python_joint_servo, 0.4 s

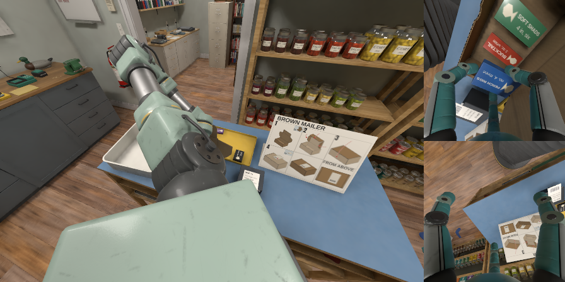R joints 109 18 -84 96 -114 124 128, 452 -32 425, 0 0 -100, 0 100 0, 142, tips 0 -82 147, 71 41 147, -71 41 147. L joints 49 114 -102 139 -132 52 137, 111 458 122, -2 -6 -100, -45 89 -5, 61, tips 0 30 149, 34 -21 147, -38 -25 150. Torso joints 483. Base. Head 75 47. Camera 45 80 699, 18 66 -73, 96 -27 0
right.servo_j([1.898, 0.309, -1.463, 1.675, -1.985, 2.157, 2.235])
right.gripper.move(0.142)
right.move_thumb(0.000, -0.082, 0.147)
right.move_index(0.071, 0.041, 0.147)
right.move_middle(-0.071, 0.041, 0.147)
left.servo_j([0.852, 1.989, -1.787, 2.427, -2.308, 0.911, 2.387])
left.gripper.move(0.061)
left.move_thumb(0.000, 0.030, 0.149)
left.move_index(0.034, -0.021, 0.147)
left.move_middle(-0.038, -0.025, 0.150)
torso.move(0.483)
base.move(0.000, 0.000, 0.000)
head.move(1.301, 0.820)

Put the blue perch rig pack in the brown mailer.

right.servo_j([1.898, 0.306, -1.465, 1.671, -1.985, 2.157, 2.233])
left.servo_j([0.852, 2.138, -2.073, 2.283, -2.357, 0.584, 2.287])
left.gripper.move(0.046)
left.move_thumb(0.000, 0.025, 0.147)
left.move_index(0.034, -0.020, 0.147)
left.move_middle(-0.032, -0.019, 0.149)
